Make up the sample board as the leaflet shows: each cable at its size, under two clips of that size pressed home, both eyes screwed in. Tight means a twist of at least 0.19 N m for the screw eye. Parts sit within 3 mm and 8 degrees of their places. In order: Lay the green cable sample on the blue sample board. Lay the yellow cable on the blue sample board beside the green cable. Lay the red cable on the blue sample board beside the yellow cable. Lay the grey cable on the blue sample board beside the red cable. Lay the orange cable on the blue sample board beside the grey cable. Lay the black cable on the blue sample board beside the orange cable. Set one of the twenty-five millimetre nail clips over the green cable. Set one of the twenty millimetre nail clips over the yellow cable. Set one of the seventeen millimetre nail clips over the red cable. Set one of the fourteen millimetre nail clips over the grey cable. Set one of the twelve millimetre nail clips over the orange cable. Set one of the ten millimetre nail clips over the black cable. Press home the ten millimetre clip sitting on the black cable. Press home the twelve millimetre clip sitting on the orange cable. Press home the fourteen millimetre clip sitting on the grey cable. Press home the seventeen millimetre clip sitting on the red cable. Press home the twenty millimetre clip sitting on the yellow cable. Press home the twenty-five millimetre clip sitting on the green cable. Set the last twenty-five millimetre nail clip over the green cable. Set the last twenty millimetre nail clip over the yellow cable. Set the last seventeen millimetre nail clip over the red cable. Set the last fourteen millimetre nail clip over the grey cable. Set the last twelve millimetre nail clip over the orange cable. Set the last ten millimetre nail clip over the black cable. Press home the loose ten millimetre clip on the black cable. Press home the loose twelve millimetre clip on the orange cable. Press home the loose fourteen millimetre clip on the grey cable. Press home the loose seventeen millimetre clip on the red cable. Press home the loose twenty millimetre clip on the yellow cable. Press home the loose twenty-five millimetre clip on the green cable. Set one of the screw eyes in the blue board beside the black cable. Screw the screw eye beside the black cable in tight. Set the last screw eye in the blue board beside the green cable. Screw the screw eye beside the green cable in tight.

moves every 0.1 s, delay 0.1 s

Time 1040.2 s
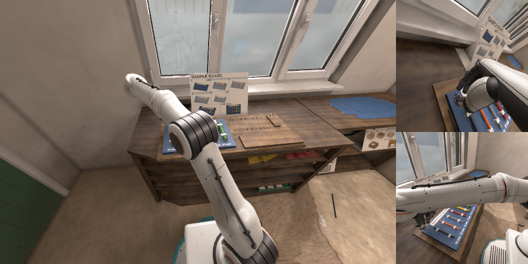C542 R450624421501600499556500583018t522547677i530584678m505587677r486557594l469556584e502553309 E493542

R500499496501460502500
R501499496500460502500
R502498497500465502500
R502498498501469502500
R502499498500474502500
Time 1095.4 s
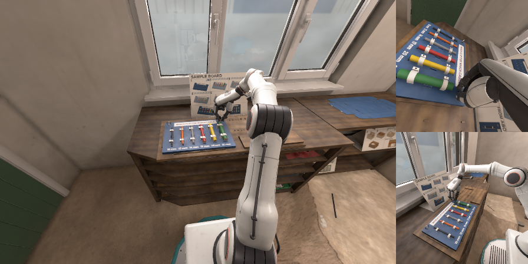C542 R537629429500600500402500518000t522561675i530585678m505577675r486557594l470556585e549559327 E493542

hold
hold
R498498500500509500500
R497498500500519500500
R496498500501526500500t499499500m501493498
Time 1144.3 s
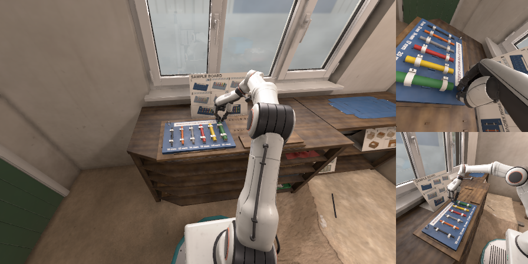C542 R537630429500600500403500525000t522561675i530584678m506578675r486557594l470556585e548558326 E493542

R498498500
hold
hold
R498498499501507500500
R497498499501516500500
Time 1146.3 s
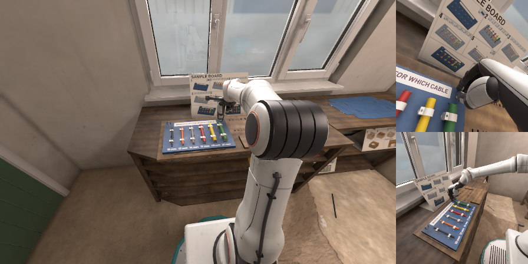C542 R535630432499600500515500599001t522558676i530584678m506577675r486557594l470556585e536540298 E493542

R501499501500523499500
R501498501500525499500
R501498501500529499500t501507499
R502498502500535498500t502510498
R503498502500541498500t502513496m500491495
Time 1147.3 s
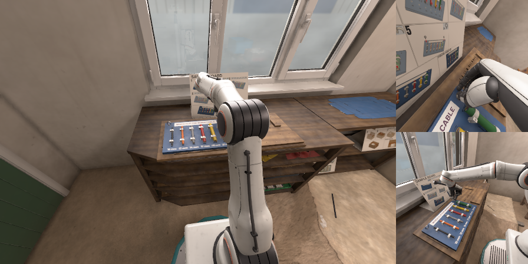C542 R536631433500600501597500524000t522563675i530584678m505576675r486557594l470556585e526552319 E493542

hold
hold
R502497499t498490503m500505500
Rt499489502
Rt500490501m501505500
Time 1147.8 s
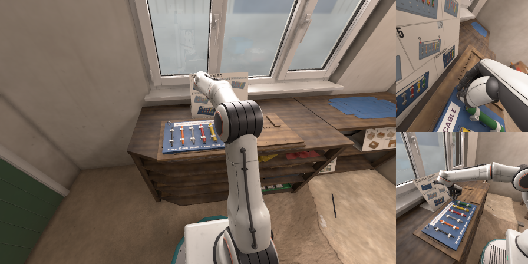C542 R537630433501600501598499520003t520557676i530584678m505578674r486557594l470556585e525553320 E493542

Rt500492500m500505500
Rt499491501m500506502
Rt499494501m500505503
Rm500502502
Rm500501502
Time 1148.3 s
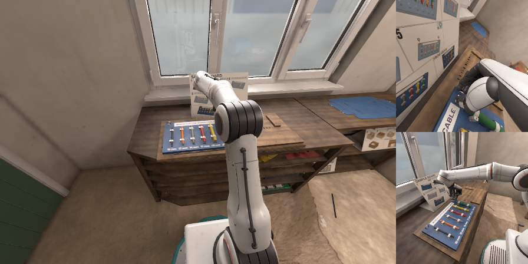C542 R536630433500600500598500520017t520547677i530584678m506586678r486557594l470556585e525553321 E493542

Rt500501500
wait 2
R500495499
R500491499500498500500
R500487500500494500500
R500486499500488500500
R499489498500476501500
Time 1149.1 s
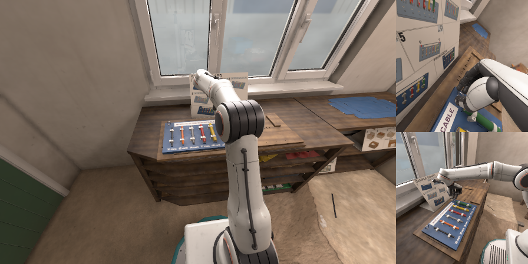C542 R536626433501600500596499527017t520547677i530584678m506586678r486557594l470556585e526551317 E493542

R499494497499464501500
R499497497500459501500
R499499497501458501500
R499499496501461501500
R499499496501467501500
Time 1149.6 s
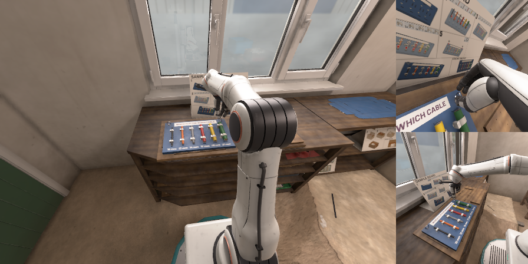C542 R535625433501600498557501582017t520547677i530584678m506586678r486557594l470556585e532541301 E493542

R500499497502472502500
R501499497501476502500
R501498497501479501500
R500498498501480501500
R501499498501481502500
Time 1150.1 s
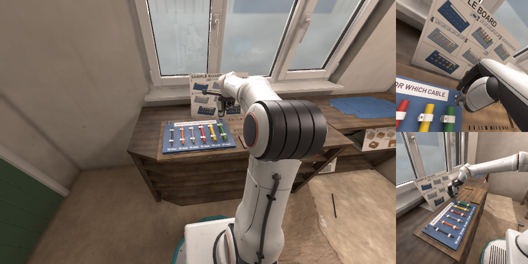C542 R535624432501600499510500599017t520547677i530584678m506586678r486557594l470556585e536540297 E493542

R501500498500481502500
R501500497500480501500
R501500497500480501500
R501499498500479502500
R501499498500478502500
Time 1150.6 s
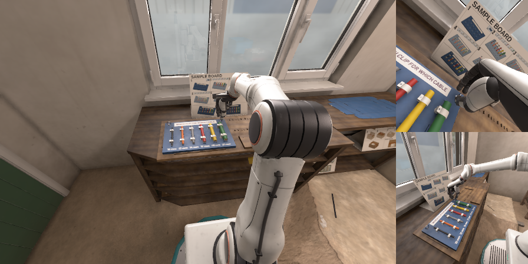C542 R535624431501600500472500596017t520547677i530584678m506586678r486557594l470556585e539541300 E493542

R501499498500476501500
R501500497499473501500
R502500497499470502500
R502500497499468502500
R503500498499466501500
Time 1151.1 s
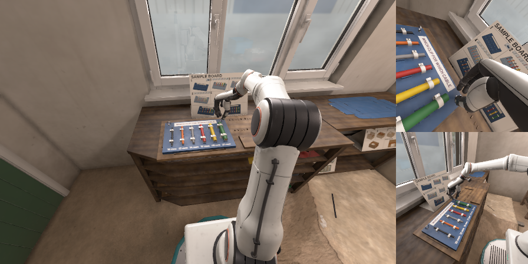C542 R536624430501600501429500570017t520547677i530584678m506586678r486557594l470556585e544547311 E493542

R503502498499467501500
R502508498498477502500
R501512498498488501500
R500512499
R500510499499499501500
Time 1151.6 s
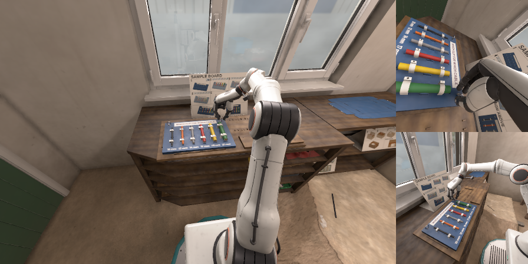C542 R537628429501600501406500534017t520547677i530584678m506586678r486557594l470556585e548555322 E493542

R500506499
hold
hold
hold
Rt501512498m500492497
hold
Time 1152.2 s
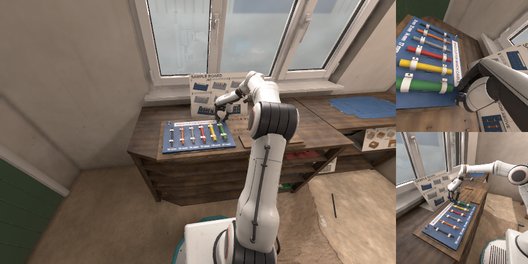C542 R537630429500600500406500534014t520549677i530584678m506585678r486557594l470556585e548555323 E493542

Rt502512498m500492497
Rt502510498m500493498
Rt502513498
Rt502514497m501492497
Rt503517495m501491496
Rt503517494
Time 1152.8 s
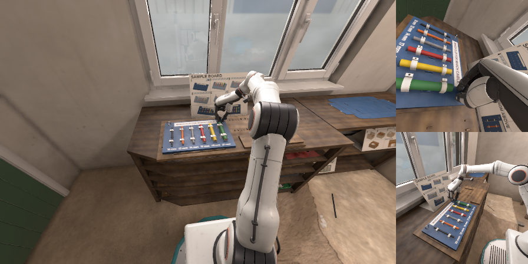C542 R537630429500600500406500533004t520557677i530584678m506580677r486557594l470556585e548555323 E493542

Rt503515495m501491495
hold
hold
R498498500500509500500
R497498500500518500500
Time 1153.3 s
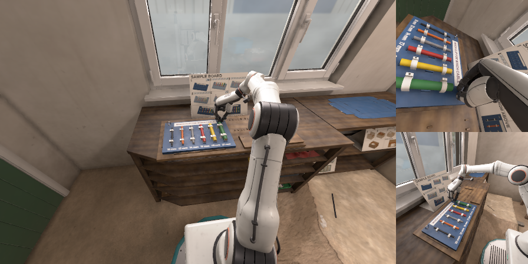C542 R537631429500600500406500535000t521561676i530584678m507578675r486557594l470556585e548554322 E493542

R496499500501526499500
R496499501501531499500
R497498501502532500500
R497499501502530500500
R498499501502528499500
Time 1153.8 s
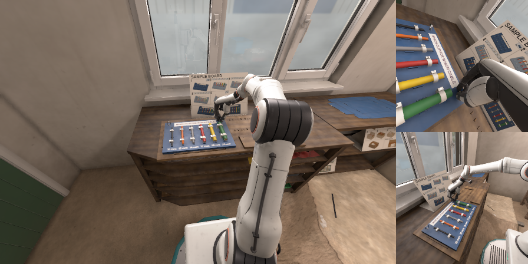C542 R536631430499600499436501577000t521561676i530584678m507578675r486557594l470556585e543545308 E493542

R498498501502526499500
R498498501501523499500
R499499502501521499500
R499499502501521499500
R499498502501520498500
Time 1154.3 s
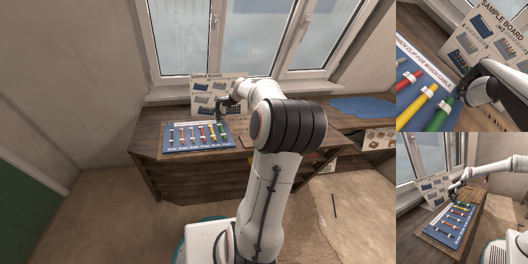C542 R535631431499600499476501597000t521561676i530584678m507577675r486557594l470556585e539541300 E493542

R500499501501519498500
R500498501501518499500
R500498502501518499500
R501498502501519499500
R501498502501520499500
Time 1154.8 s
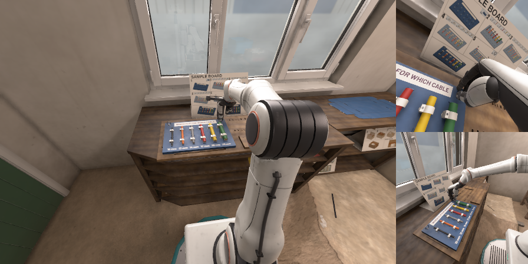C542 R535631431499600499511501599000t521561676i530584678m507577675r486557594l470556585e536540298 E493542

R501498502501522498500
R501498502500525498500
R502498503500527499500
R503498503500532499500
R503498503500538498500
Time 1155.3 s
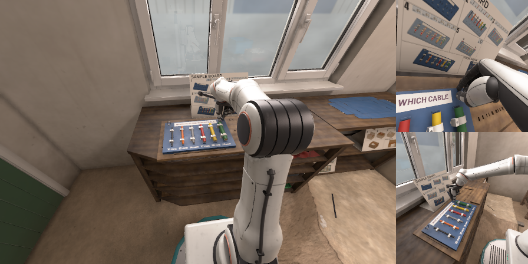C542 R535631432498600500555501584000t522561676i530584678m507578675r486557594l470556585e532542303 E493542

R503498502500540498500
R504498502500539498500
R504498501500530498500
R503498501500519499500
R502498500499510499500
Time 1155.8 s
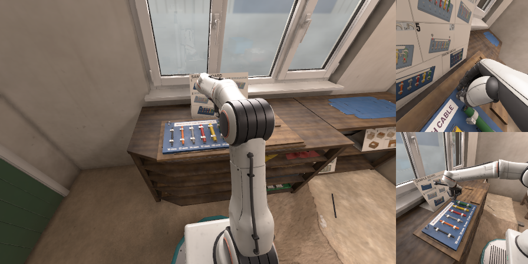C542 R536631433499600501594500534000t521561676i530584678m507578675r486557594l470556585e526550317 E493542

hold
hold
Rt500493500m500505500
Rt501496499m501505500
hold
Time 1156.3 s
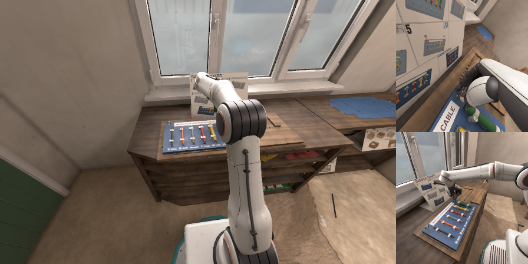C542 R536631433500600500596500529002t522559676i530584678m507580675r486557594l470556585e526551318 E493542

Rt500492500m501505500
Rt499494501m500505500
hold
Rt499497501m498501502
Rt499497500
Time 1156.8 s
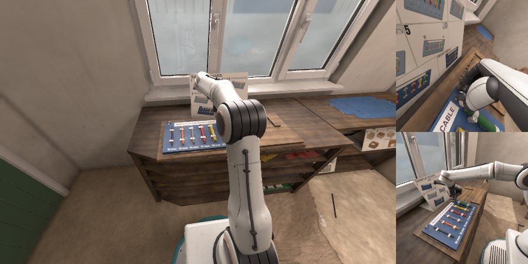C542 R536631433500600500596500528014t521551676i530584678m508587675r486557594l470556585e526551318 E493542

Rt499497500m499498501
Rm499500501
hold
hold
R501495499
R501491499500498500500
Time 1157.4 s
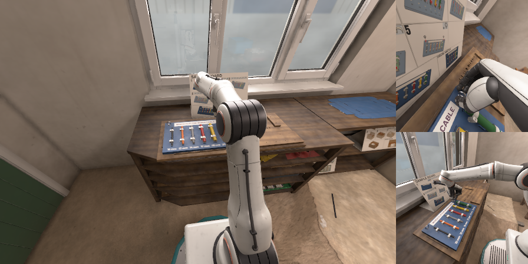C542 R536630433500600500596500528016t520548676i530584678m505587678r486557594l470556585e526551318 E493542

R500486499500494500500
R500485499500488500500
R499489499500476500500
R499495498500464501500
R499498496500459501500
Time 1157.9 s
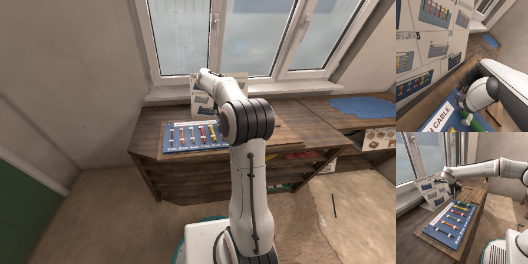C542 R536625433501600499584500554017t520548676i530584678m505587678r486557594l470556585e529545309 E493542

R499498496501460501500
R499498497501465501500
R500498497501470502500
R500499497501475502500
R501499497502478502500
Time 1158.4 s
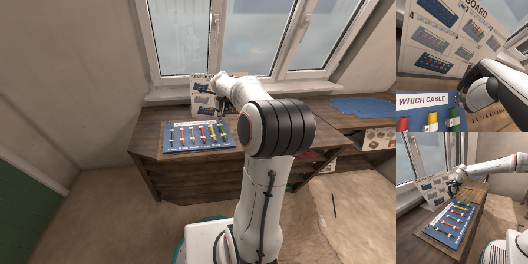C542 R535625432501600499531501595017t520548676i530584678m505587678r486557594l470556585e534540298 E493542

R501499497501480501500
R501499497501481501500
R501499498500481502500
R501499498500481502500
R501499498500481501500
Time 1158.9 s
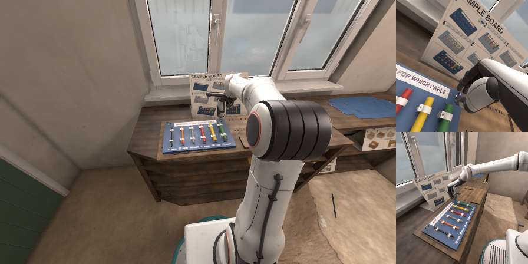C542 R535624431501600500493500600017t520548676i530584678m505587678r486557594l470556585e538540298 E493542

R501500498500480501500
R501499498500479502500
R501499497500478502500
R501499498500476501500
R501500498499474501500
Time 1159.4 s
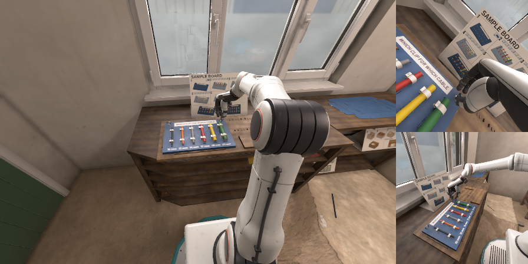C542 R535624431501600501454500589017t520548676i530584678m505587678r486557594l470556585e541542303 E493542

R502500497499471502500
R503500497499469502500
R503499498499467501500
R502500498499466501500
R503501498498465501500
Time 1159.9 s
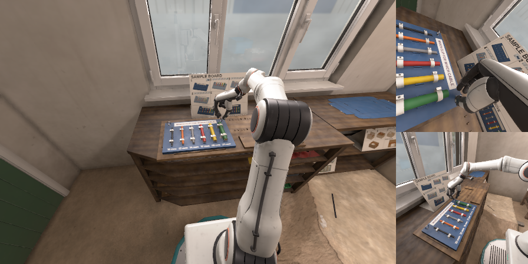C542 R536624430501600502412500548017t520548676i530584678m505587678r486557594l470556585e547552319 E493542

R503503499498467501500
R501507499498477501500
R500512499498488501500
R500512499498495500500
R500510499
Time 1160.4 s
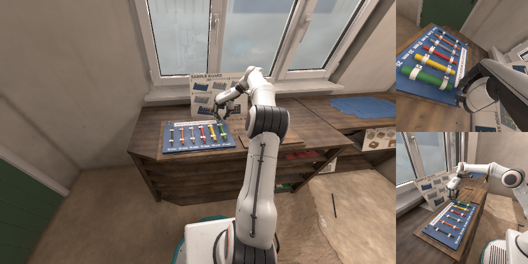C542 R537628429500600501400500506017t520548676i530584678m505587678r486557594l470556585e549563331 E493542

R499505499
R500501499
hold
hold
Rt500509500m500493498
hold
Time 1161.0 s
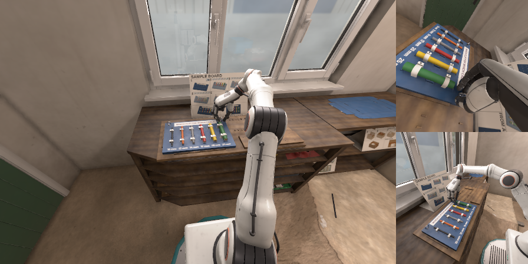C542 R537630429500600500400500506015t520549676i530584678m505585677r486557594l470556585e549564332 E493542

Rt501510499m500493498
Rt502511498m501493498
Rt503516496
Rt503518494m501493497
Rt504519494m501492496
Rt504519493m500491495
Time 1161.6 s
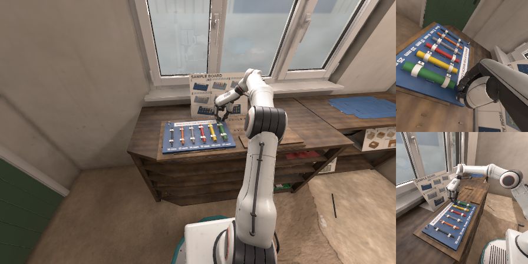C542 R538630430500600500400500506003t521558676i530584678m506581677r486557594l470556585e549564332 E493542

Rt504519493
Rm499491496
hold
hold
R497498499500509500500
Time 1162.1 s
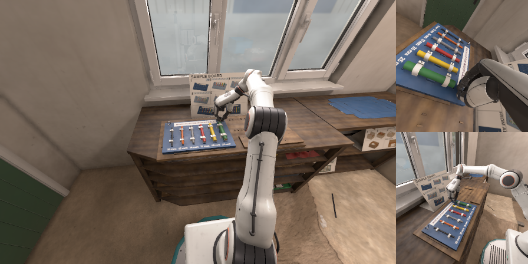C542 R538631429500600500400500506000t522563675i530584678m505578675r486557594l470556585e549564332 E493542

R496498499500519500500
R496498499501528500500
R496498500501534500500
R496498500502536500500
R496498501502536500500
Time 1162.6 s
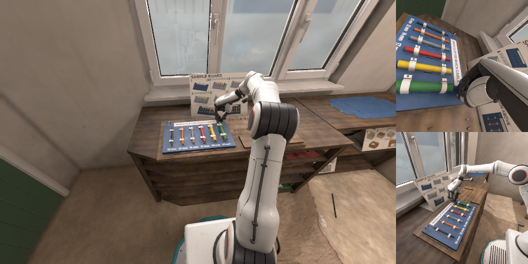C542 R537631430501600498413501549000t522563674i530584678m505577675r486557594l470556585e546550317 E493542

R496498501502534500500
R497498501502531499500
R498497501502529499500
R498497501502527499500
R498498501502524499500
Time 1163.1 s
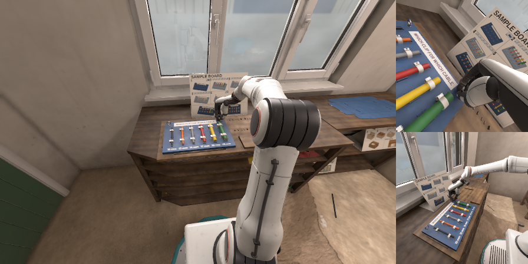C542 R535631430499600498457501590000t522564674i530584678m505577675r486557594l470556585e540542303 E493542

R499498502502523499500
R499498502501519499500t500498500m502493498
R500498502501515499500t500498500m502493498
R500498501501509499500
Rt502504498m501492496
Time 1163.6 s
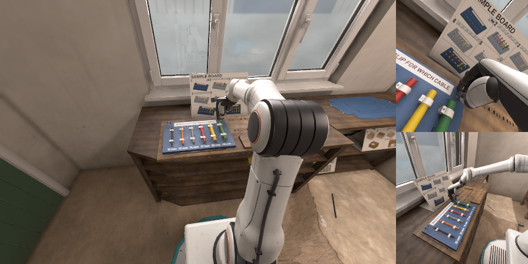C542 R535631432499600500490500600003t521557676i530584678m506578676r486557594l470556585e538540299 E493542

Rt502509497m501491495
Rt503513496m500491495
Rt500492500m500505500
Rt501494499
Rt501496498m501505500
